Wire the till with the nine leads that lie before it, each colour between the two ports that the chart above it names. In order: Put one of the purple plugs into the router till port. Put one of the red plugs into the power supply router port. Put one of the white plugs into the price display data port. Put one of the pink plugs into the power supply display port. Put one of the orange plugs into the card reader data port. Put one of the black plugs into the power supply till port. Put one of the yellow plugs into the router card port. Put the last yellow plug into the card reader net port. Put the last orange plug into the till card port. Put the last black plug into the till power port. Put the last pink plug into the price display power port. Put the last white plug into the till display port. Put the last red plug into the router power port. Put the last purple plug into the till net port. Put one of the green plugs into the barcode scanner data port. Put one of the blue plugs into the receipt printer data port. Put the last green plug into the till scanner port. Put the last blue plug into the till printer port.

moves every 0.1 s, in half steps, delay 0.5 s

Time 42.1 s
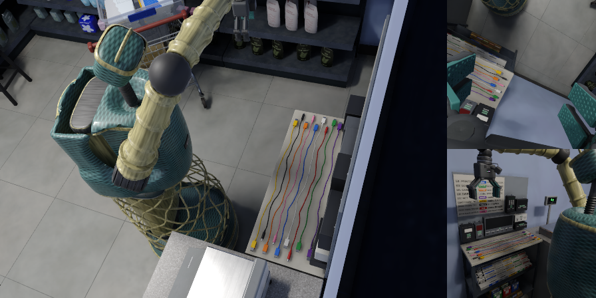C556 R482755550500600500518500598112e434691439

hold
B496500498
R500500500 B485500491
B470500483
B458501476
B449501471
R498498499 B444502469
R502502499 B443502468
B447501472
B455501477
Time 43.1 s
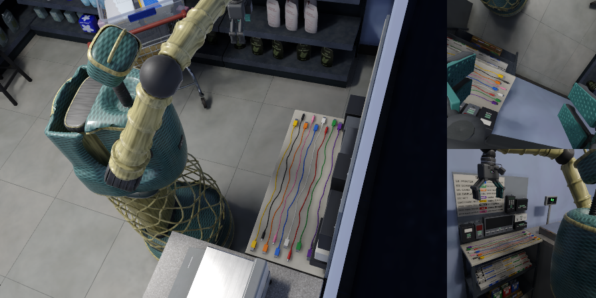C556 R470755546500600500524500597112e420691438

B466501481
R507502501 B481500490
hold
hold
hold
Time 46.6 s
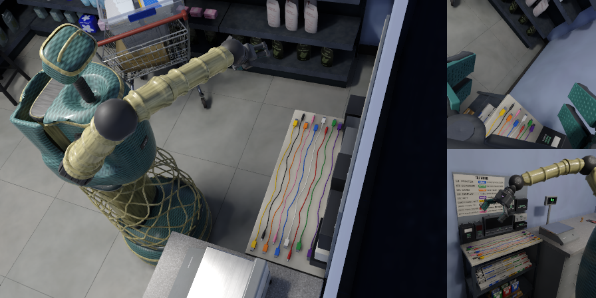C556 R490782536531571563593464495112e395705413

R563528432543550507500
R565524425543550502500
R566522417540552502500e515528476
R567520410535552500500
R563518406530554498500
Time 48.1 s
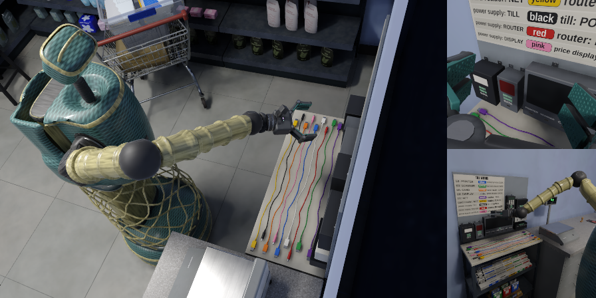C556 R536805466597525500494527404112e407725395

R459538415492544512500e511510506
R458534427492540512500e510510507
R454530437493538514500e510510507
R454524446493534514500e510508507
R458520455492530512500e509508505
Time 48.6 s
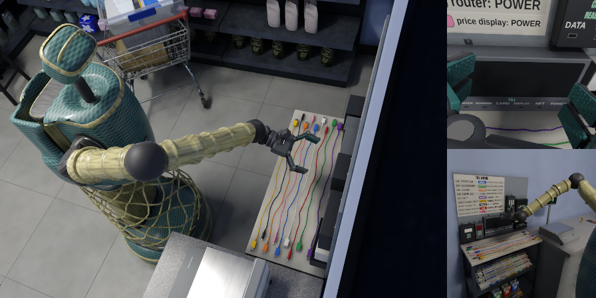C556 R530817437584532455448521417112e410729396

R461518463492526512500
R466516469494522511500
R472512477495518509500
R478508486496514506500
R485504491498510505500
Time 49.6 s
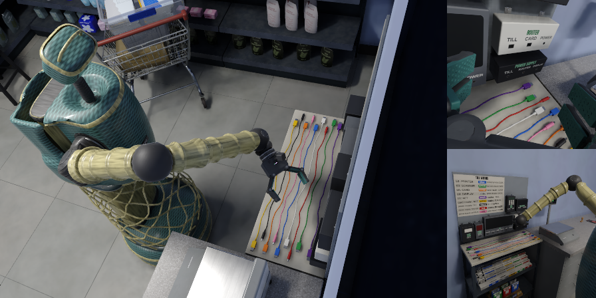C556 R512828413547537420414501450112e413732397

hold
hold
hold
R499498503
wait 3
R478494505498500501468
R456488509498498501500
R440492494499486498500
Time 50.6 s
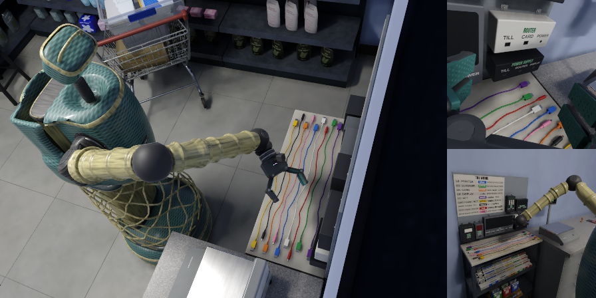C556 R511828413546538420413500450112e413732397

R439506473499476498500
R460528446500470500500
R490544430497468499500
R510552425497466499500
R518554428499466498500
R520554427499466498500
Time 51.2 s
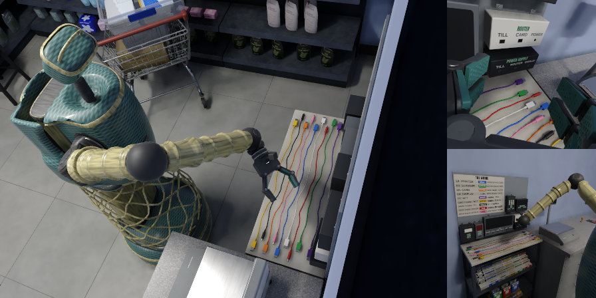C556 R501827413552536423417500444080e405726390

R523556430499466498500
R528558435499464498500
R528558437499464498500e468554429
R526558442498468496500e473558435
R524554452498470496500e475562441
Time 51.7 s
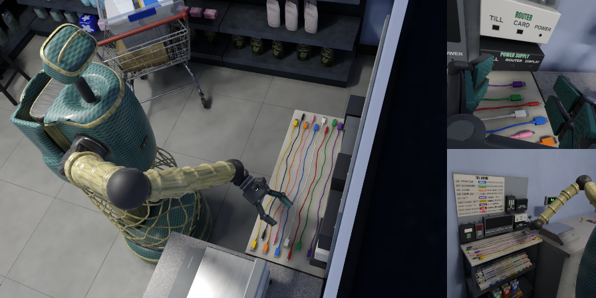C556 R501839394574535442438500421080e396733370

R516548468499476498500
R509538481500484500500
R503518492500490500500
R502504499
hold
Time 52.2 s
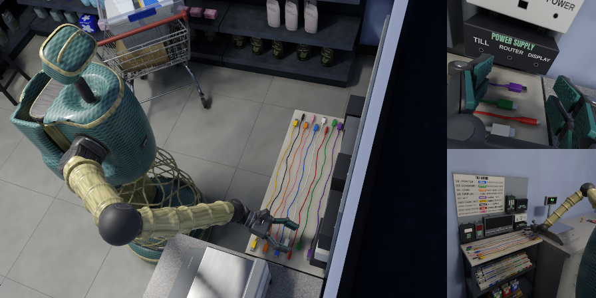C556 R508855377589532467465500406080e388748352

hold
R500500500
hold
R510508498500500500470
R528524494500496500500
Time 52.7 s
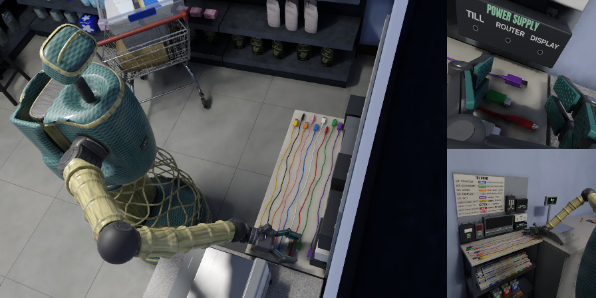C556 R510862374592532477476500403080e386754347

R538532492
R535524491e523524507
R525514493e519514509
R518512496e518510510
R514512498e512506508
R510510498e509506505
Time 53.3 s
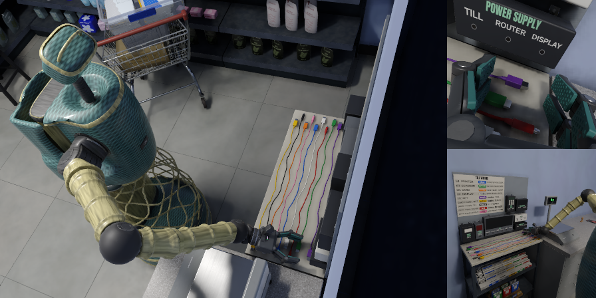C556 R514865373592532478477499403055e389759347

R512510497498498501484e509506505
hold
hold
hold
R510508502
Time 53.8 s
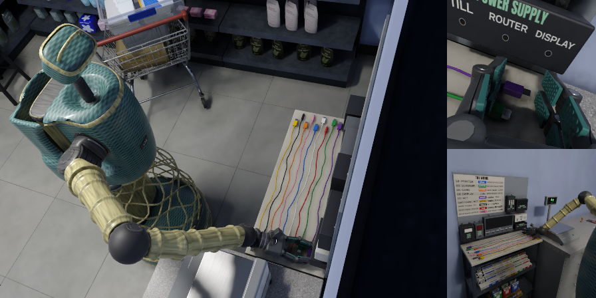C556 R519867371592531478477500403050e392761348

hold
hold
R503500501500494509510
R498494501500492515517
R495492502498494510500
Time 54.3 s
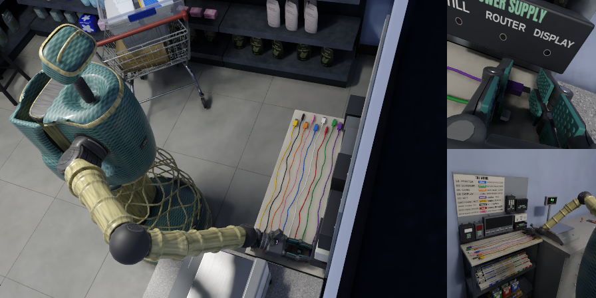C556 R520867371592531478476501403034e392761348

R493492503
hold
hold
hold
hold
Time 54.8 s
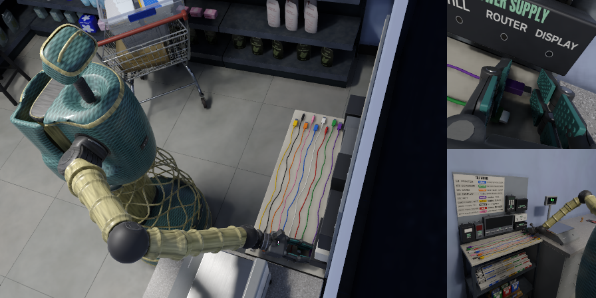C556 R520867371591539483481500402051e391757349

R501496502499508492500
R503500503500514485500
R507502501499510487500
R510504498
R508504499
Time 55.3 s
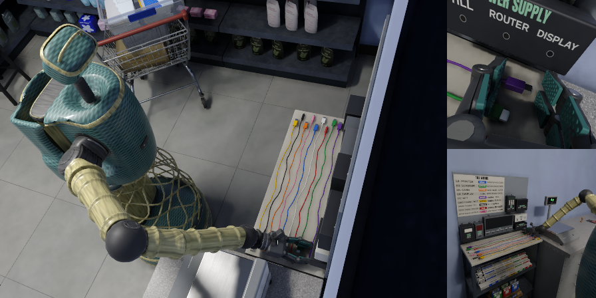C556 R519867371591538482480500402051e391757349

R506502499
hold
R504502500500500500487
hold
hold
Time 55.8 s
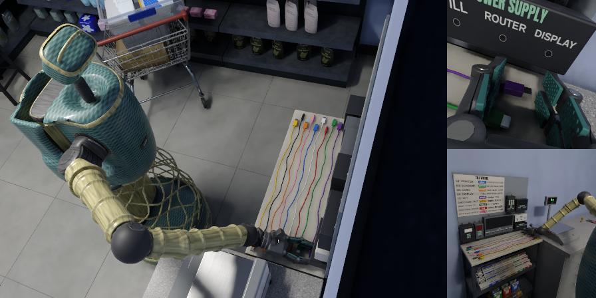C556 R521868371592531476474502403052e393761349

hold
R507502510
hold
R506502508500496500500
hold
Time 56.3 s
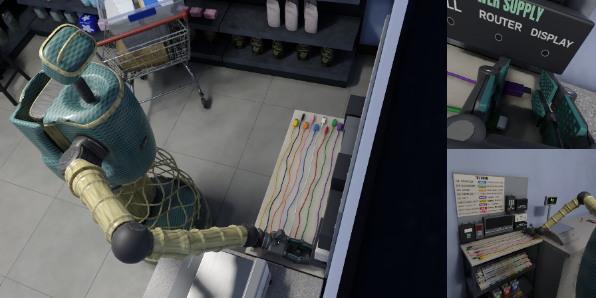C556 R521868370592531475473502404040e393761349

hold
R499500507
R494500507
R485498511
R480496514
R483496510
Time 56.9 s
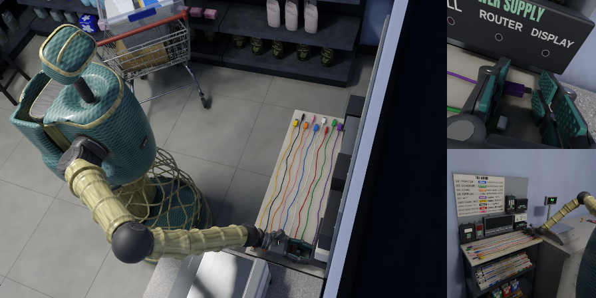C556 R521868370592531475473501404041e394761350

hold
R499502498
hold
R500500500
hold
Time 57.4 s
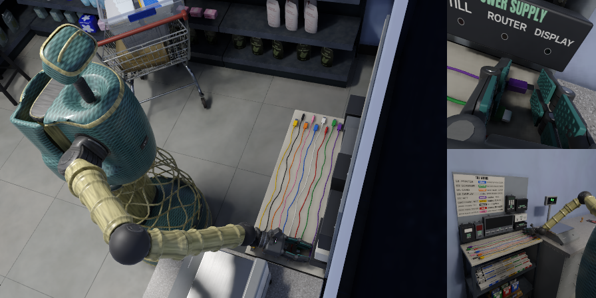C556 R518867372592531476475502403039e391761348

R501500502
hold
hold
hold
R484488514500506500500e503478512
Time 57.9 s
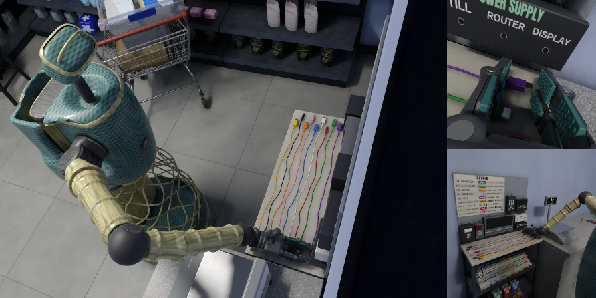C556 R518867371592531476475502403039e391761348

R471478528500514500487
R479470545498524501500
R495472553498534501500
R509476558500538500500
R515480557500538500500e570486582
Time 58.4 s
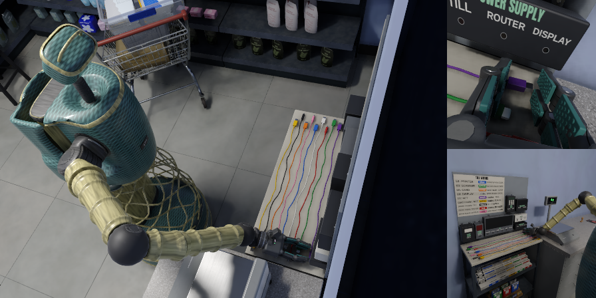C556 R516866372592531475473502404039e391759349

R518480558500540500500e569490585
R520482559500540500500e570504587
R525486559500540500500
R526490558498538501500
R528490557498538501500
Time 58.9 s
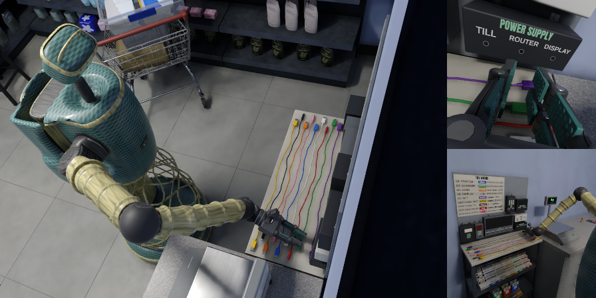C556 R515860385581531450447502415026e404752365

R528490557500540500500
R531492558500540500500
R532496556500538500500
R536500554500536500500
R538502549499536498500
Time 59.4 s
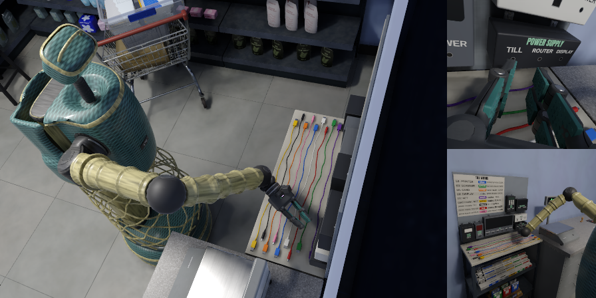C556 R522856400558531425420501439026e421756386

R536508536499532498500
R531514525500526500500
R518510511500514500500
hold
R499498498497500499500
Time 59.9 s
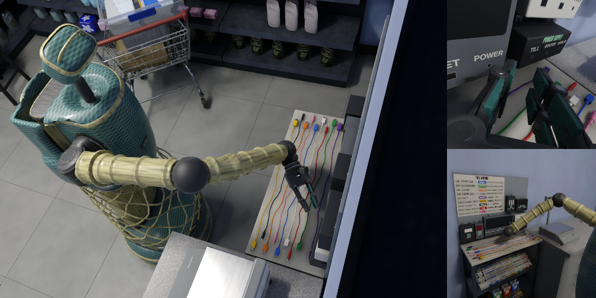C556 R531855415527532409404501472026e435769407

hold
hold
hold
hold
R501518478501514497490
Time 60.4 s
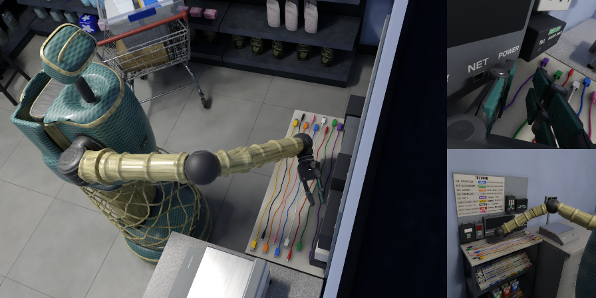C556 R535857418515532406401501484026e439777416

R504538461501524497500
R506542471501518497500
R504532489
R500520500
R499514503
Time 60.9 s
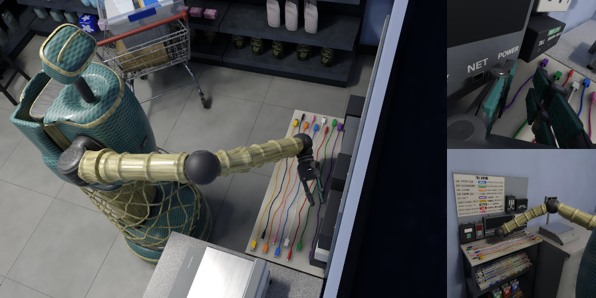C556 R535860415509532406400502491016e440780416

R500512500
R500510500
hold
hold
R500502500500500500485
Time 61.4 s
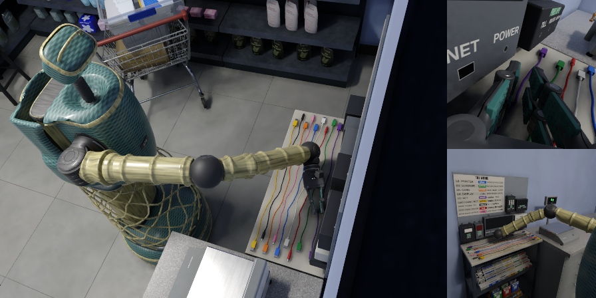C556 R536867412504532405400503496016e441788418

hold
hold
hold
hold
hold
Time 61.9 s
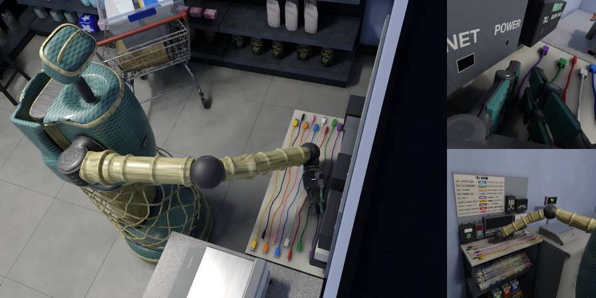C556 R536868412505531405400503496010e441789418

R482490508501498502500
R463480521501496502500
R449476538501492502500e491436500
R443480554499490503500e492428521
R448488565500492504500e495446527
R459498569500492504500e500476524
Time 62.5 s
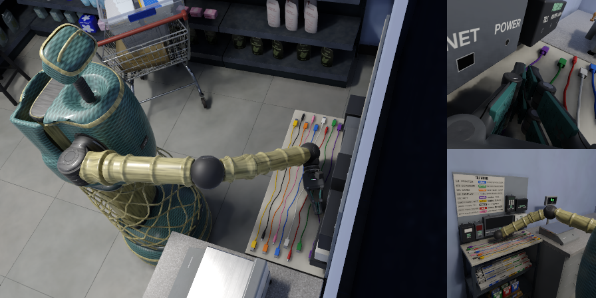C556 R535868413505531405400503496003e441788417

R474504558499494503500e502490523
R485504544501496502500
R492502526
hold
R500500500
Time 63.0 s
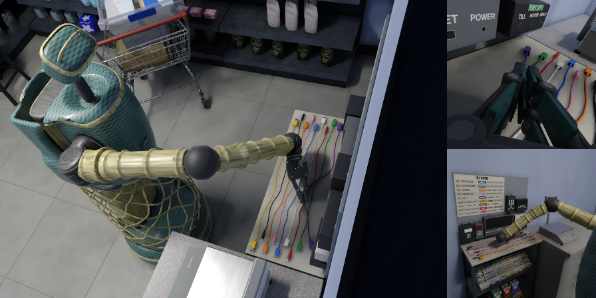C556 R521864428513531406401500486003e439774420

hold
hold
hold
hold
hold
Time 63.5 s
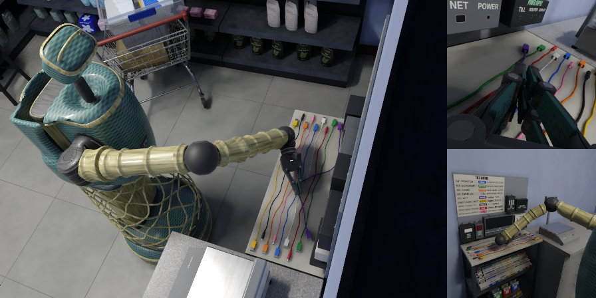C556 R519865433515532406401500484003e440773423

hold
hold
R500506500
R500514500500500500517
R500512500
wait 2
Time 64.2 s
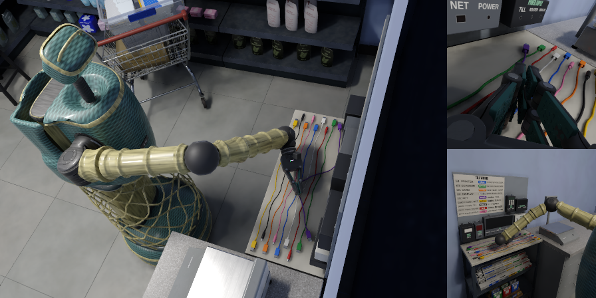C556 R519865434515532406401500484003e440773423

hold
hold
R500482491507500501516
R503464477516500501500
R505456449521500503500
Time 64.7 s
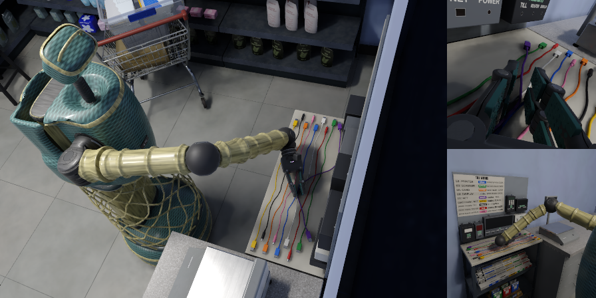C556 R519867433515532406401500484020e440775423

R509460428521502503500
R512466411
R512474406
R513484408490500498500
R513494417481500498500
R508510439479500498500
